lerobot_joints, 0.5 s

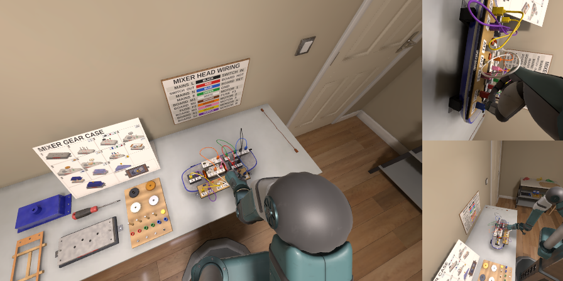R joints -86 45 133 -57 -65, 120 500 120, 58 52 -63, -67 74 -2, 0, tips 18 41 107, 19 52 108, 7 45 63. Torso joints 738. Base. Head 82 58. Camera -50 240 856, 7 52 -85, 99 -14 0
{"j1.pos": -85.9, "j2.pos": 44.7, "j3.pos": 132.9, "j4.pos": -56.8, "j5.pos": -65.1, "grip.pos": 0, "thumb_x.pos": 17.9, "thumb_y.pos": 41.1, "thumb_z.pos": 106.6, "index_x.pos": 19.0, "index_y.pos": 52.0, "index_z.pos": 108.2, "middle_x.pos": 6.5, "middle_y.pos": 44.7, "middle_z.pos": 62.6, "t1.pos": 738.2, "forward.pos": 0.0, "left.pos": 0.0, "turn_left.pos": 0.0, "pan.pos": 82.0, "tilt.pos": 58.1}

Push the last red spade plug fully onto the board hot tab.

{"j1.pos": -85.4, "j2.pos": 45.3, "j3.pos": 132.4, "j4.pos": -56.8, "j5.pos": -65.4, "grip.pos": 0, "thumb_x.pos": 22.5, "thumb_y.pos": 67.1, "thumb_z.pos": 84.7, "index_x.pos": 25.6, "index_y.pos": 27.3, "index_z.pos": 85.9, "middle_x.pos": 6.5, "middle_y.pos": 44.7, "middle_z.pos": 62.7, "t1.pos": 737.7, "forward.pos": 0.0, "left.pos": 0.0, "turn_left.pos": 0.0, "pan.pos": 82.0, "tilt.pos": 58.1}
